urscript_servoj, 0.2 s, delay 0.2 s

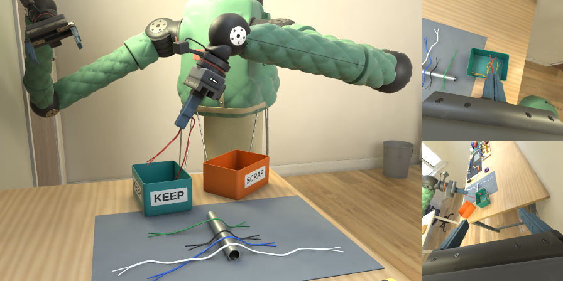R joints 47 44 -21 119 -104 76 23, 769 -209 306, 52 65 -55, 58 -74 -33, 110. L joints 76 48 -69 97 -95 71 -6, 893 208 170, 31 -40 -86, -79 -61 0, 0. Torso joints 588. Camera 1665 566 352, -91 -34 -25, -35 94 0
servoj([0.8285, 0.7688, -0.3737, 2.0736, -1.8142, 1.3312, 0.3948]) # right
rq_move(0) # right
servoj([1.3330, 0.8331, -1.1960, 1.6850, -1.6613, 1.2444, -0.1134]) # left
rq_move(254) # left
set_torso([0.588])

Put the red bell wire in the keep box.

servoj([0.8288, 0.7681, -0.3748, 2.0720, -1.8147, 1.3313, 0.3940]) # right
servoj([1.2919, 0.8128, -1.2268, 1.6571, -1.6977, 1.2335, -0.1234]) # left
rq_move(255) # left
